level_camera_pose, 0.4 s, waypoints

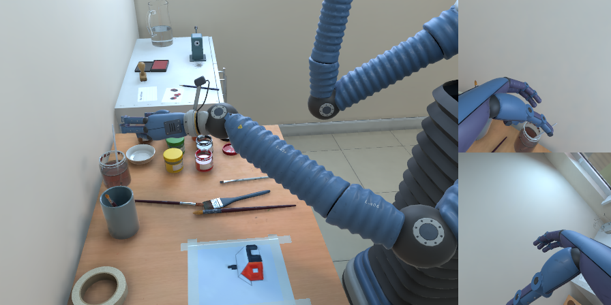R 110 87 1083, -78 -4 -62, -61 -11 78, 116, tips 15 -27 139, 23 111 142, 6 111 142, -11 111 137. L -239 481 810, -71 29 64, 69 13 71, 50, tips 15 -8 144, 24 -73 142, 6 -74 142, -9 -31 70. Camera 719, 0 59 81, 100 0 0
R527522521422496438439489578116t500500500i500500500m500500500r500500500 L440620453429529564569513571050t500500500i500500500m500500500r500500500

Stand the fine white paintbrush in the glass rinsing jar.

done
